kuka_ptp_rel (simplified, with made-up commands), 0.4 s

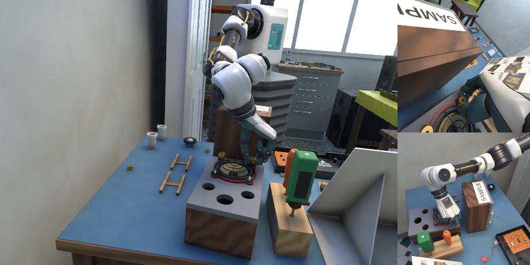R joints 43 45 55 66 -101 -82, 470 -523 138, -3 -6 -100, 42 90 -7, 12, tips 15 35 123, 24 63 125, 6 61 124, -10 40 63, -21 39 57. Torso joints 391. Base. Camera 892 -1044 456, -73 58 -36, 60 80 7

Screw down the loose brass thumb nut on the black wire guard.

PTP_REL {A1 -19.79, A2 8.30, A3 22.30, A4 6.21, A5 21.45, A6 38.36}
GRIP(0.0)
SET_thumb({thumb_x 3.8, thumb_y 25.0, thumb_z -15.4})
SET_index({index_x -1.9, index_y -14.2, index_z -6.6})
SET_middle({middle_x -0.8, middle_y -13.1, middle_z -7.9})
SET_ring({ring_x 0.1, ring_y 0.4, ring_z -4.4})
SET_little({little_x -0.5, little_y 0.4, little_z -3.4})
